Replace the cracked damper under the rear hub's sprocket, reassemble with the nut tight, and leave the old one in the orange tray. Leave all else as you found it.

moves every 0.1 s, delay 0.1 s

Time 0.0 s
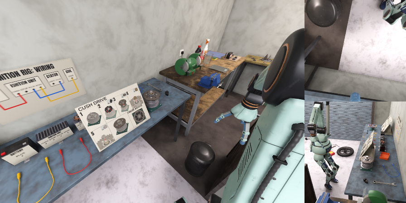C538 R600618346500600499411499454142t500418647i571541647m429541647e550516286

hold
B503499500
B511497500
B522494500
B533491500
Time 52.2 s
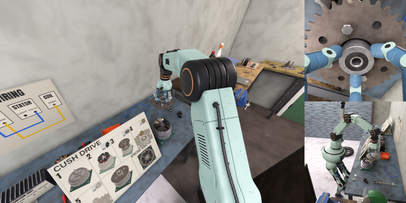C538 R514615407500600499438500579040t500473646i527515647m477514646e528541324

R503519537501505500500
R502531524501505500500
R500541511501505500500
R499544503501504500500
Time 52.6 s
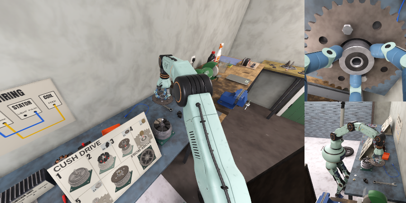C538 R515627420500600499444501583040t500473646i526515647m477514646e528556335

R500544500501504500500
R500545500501504501500
R500542500501504501500
R500533499501503500500
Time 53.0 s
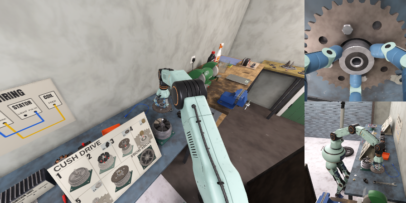C538 R515649421500600500450500586040t500473646i527515647m477514646e527562338

R500523499501502500500
R500515499
R500512499t500523490i469482482m529485483
R499505500t500508497i488493496m511495496
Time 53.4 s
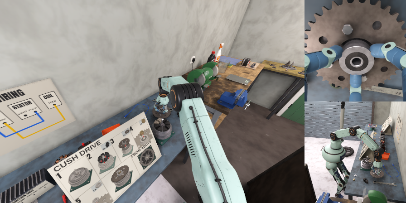C538 R515660420500600500452500588040t500473646i527515647m477514646e527565340

R499500500t500499500i501500500m499500500
Rt500497500i502501500m498501500
Rt500496500i504502500m496502500
R500500499t500493500i505503500m494504500
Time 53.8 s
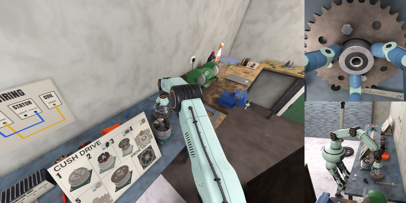C538 R515661421500600501452499588045t500470647i528516647m474515647e527565340

Ri503502500m494503500
Rt500497500i501500500m497502500
Rm499500500
hold
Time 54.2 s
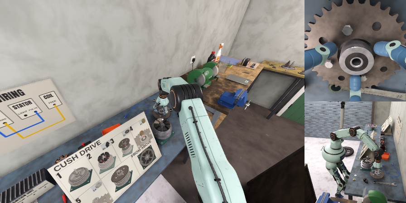C538 R515661421500600501452499588057t500464647i532518647m469518647e527565340

hold
R500493500i499500500
R500485500500501500500t500494500i504503500m495503500
R500480500499506500500t500482500i515509500m485509500
R500476500499512499500t500482500i515509500m485509500
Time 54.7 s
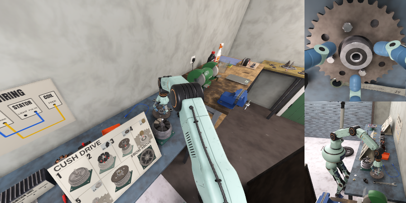C538 R515655421500600500456500590069t500457647i536521647m464521647e527563339

R500467500499521498500t500488500
R500458499498530498500i505503499
R499455496497536497500
R499454491498540496500
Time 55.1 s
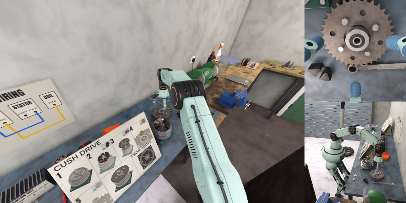C538 R515638420503600497497503600093t500445647i547527647m453527647e527559337

R497463478499543496500
R495473466499544495500
R493485458499542495500
R493495453499539495500
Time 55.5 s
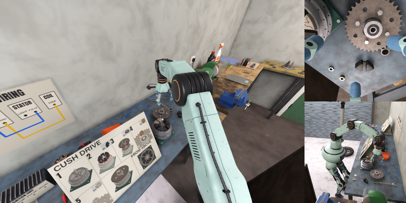C538 R513626406507600493559501581093t500445647i548527646m453528647e525545327

R493499451499537495500
R493500453500535495500
R493502457500532495500
R494506464500527495500
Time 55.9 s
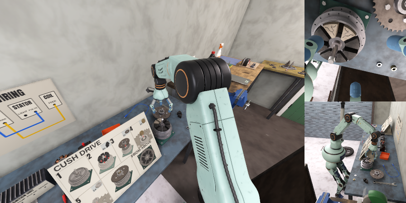C538 R510626386510599490592495540093t500445647i548527646m453528647e524532313

R496517477500517497500
R499526490500508499500
R500525497
R499519500
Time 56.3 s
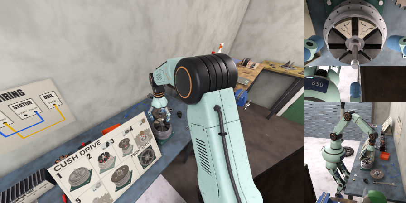C538 R509635379512599488597492524093t500445647i548527646m453528647e523532312

R499510500
hold
hold
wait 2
R500499501
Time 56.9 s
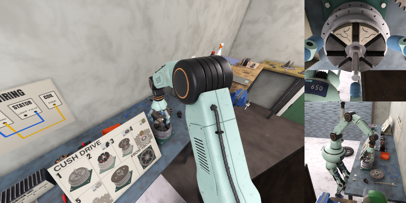C538 R509637379511599488597492524093t500445647i548527646m453528647e523532313

hold
hold
hold
R501508500
R501515500499501499500
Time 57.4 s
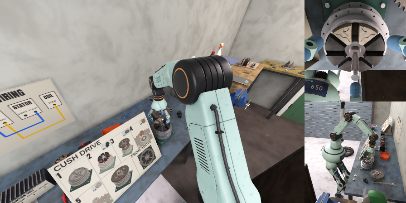C538 R509637379511599488597492524093t500445647i548527646m453528647e523533314

R500515500
R499512500
R500509500
R501507500t500505500i495497500m504497500
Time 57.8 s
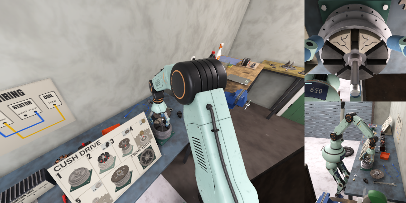C538 R509644379512598487597491523093t500445647i548527646m453528647e522535316

R500505500
hold
R500501500t500505500i496498500m504498500
hold
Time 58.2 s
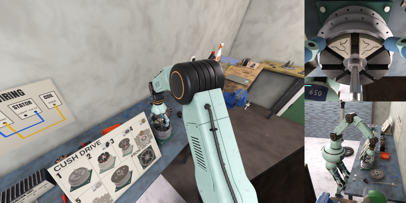C538 R509645379512598487597491523086t500448647i544526646m457525647e522536317

Rt500502500i497498500
Rt500506499i492495499m507496499
Rt500511498i486491498m513492497
Rt500514498i484490497m514491497
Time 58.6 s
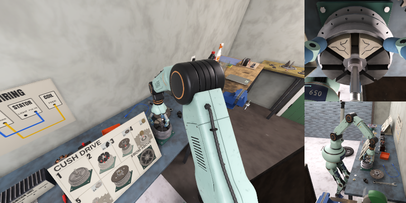C538 R509645379512598487597491523078t500451646i542525646m462522646e522536317

Ri484490498m510494498
Rt500509500i488492499m502499501
Rt500506500i491493499m496502501
R501501499t500504500i493494499m495503501
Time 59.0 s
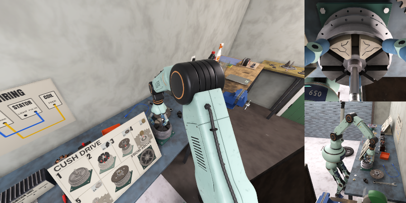C538 R509645380512599488597491523068t500453646i541525647m472516645e522536317

R500500500t500503500i494495499m494504501
R500495500t500502500i495495500m495503501
R500490499i496496500
R501487499m497502501
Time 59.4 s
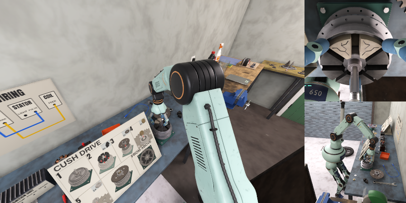C538 R509644379512598487597491523073t500453647i540524647m466520646e522535316

R501486499i498497500
R500483500t500502500m498501500
R500479500
R500472500
